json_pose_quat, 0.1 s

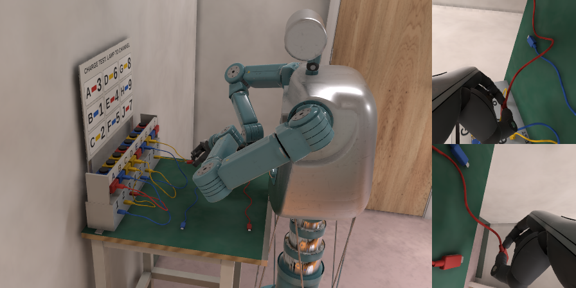R 264 -297 48, -31 -48 -82, 81 -58 3, 4, tips 18 34 106, 18 60 107, 7 45 63. L 446 -82 96, 67 21 -72, -29 96 1, 4, tips 18 -33 106, 18 -59 107, 6 -45 62. Base. Camera 155 1277 847, 13 -89 -43, -98 -17 5
{"right": {"position": [0.264, -0.297, 0.048], "rotation": [0.148, 0.850, 0.433, -0.260], "gripper": 0.004, "thumb": [0.018, 0.034, 0.106], "index": [0.018, 0.060, 0.107], "middle": [0.007, 0.045, 0.063]}, "left": {"position": [0.446, -0.082, 0.096], "rotation": [0.372, -0.134, 0.916, 0.060], "gripper": 0.004, "thumb": [0.018, -0.033, 0.106], "index": [0.018, -0.059, 0.107], "middle": [0.006, -0.045, 0.062]}, "base": [0.000, 0.000, 0.000]}

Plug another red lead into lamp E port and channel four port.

{"right": {"position": [0.298, -0.275, 0.062], "rotation": [0.171, 0.810, 0.505, -0.244], "gripper": 0.000, "thumb": [0.018, 0.040, 0.103], "index": [0.019, 0.053, 0.103]}, "left": {"position": [0.451, -0.061, 0.108], "rotation": [0.378, -0.113, 0.917, 0.055], "gripper": 0.000, "thumb": [0.019, -0.040, 0.102], "index": [0.020, -0.053, 0.104]}}
